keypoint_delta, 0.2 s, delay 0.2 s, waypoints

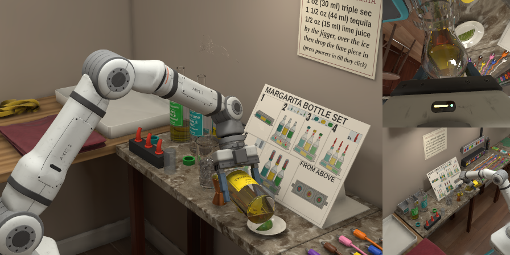R 130 757 1378, 18 84 -51, 94 1 33, 77. Base. Camera 865, 0 38 92, 100 0 0

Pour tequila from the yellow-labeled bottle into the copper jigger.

R504507488501514526483513519
